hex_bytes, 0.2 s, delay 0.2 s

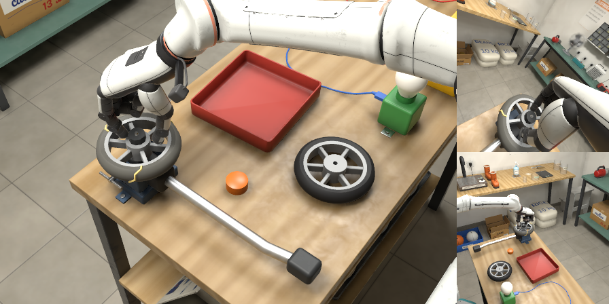R -171 739 681, 1 100 0, -98 1 22, 27, tips 21 33 176, 22 100 178, 9 63 101, -14 57 91, -31 57 81. Camera 878, -1 76 65, 100 1 0

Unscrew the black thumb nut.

877793806800800800CCF8008008007FA7EF7FB80080981680080080080A7FC80E
